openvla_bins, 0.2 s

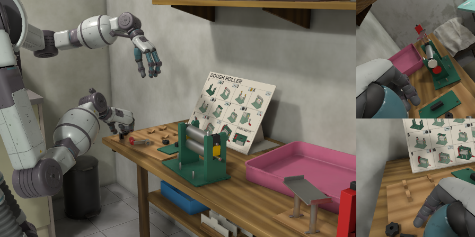R -247 52 1893, -12 59 80, 98 -6 19, 19, tips 21 31 153, 22 86 155, 8 54 92. L -131 -196 1874, 11 98 19, -66 -7 75, 43, tips 21 -26 153, 30 -90 154, 6 -90 154. Camera 1433, -1 -96 -28

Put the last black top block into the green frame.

126 135 139 128 128 128 32 128 128 128 128 127 128 128 128 128 128 128 128 128 128 128 92 128 128 128 128 128 128 128 128 128
